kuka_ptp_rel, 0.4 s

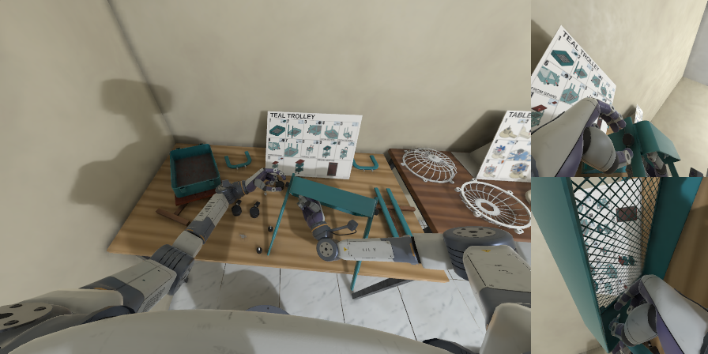R joints 52 40 -113 98 -68 -67 -91, 535 -93 142, 56 68 48, 80 -27 -54, 8, tips 13 30 124, 17 63 126, 6 43 75, -10 40 65, -22 39 59. L joints 25 8 -22 58 127 -63 -37, 560 -16 146, -30 -95 0, -89 28 -37, 34, tips 15 -22 124, 23 -71 125, 6 -71 125, -10 -40 66, -21 -39 59. Torso joints 691. Base. Head 5 49. Camera 127 6 679, 65 5 -76, 8 -100 0

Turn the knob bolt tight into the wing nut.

R: PTP_REL {A1 0.17, A2 -0.03, A3 -1.26, A4 -1.69, A5 -3.33, A6 0.72, A7 0.61}
R: SET_thumb({thumb_x 0.9, thumb_y 0.0, thumb_z 0.5})
R: SET_index({index_x -0.9, index_y 0.0, index_z -0.1})
